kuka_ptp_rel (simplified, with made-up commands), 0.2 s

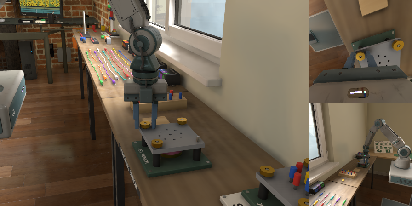R joints 7 40 -12 112 15 29 -109, 510 -135 77, 0 0 -100, 98 -19 0, 35. Torso joints 528. Base. Camera 327 -883 428, 25 90 -35, 96 -26 2

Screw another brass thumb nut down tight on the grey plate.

PTP_REL {A1 4.92, A2 -0.33, A3 6.14, A4 -0.11, A5 -8.08, A6 -0.45, A7 -16.14}
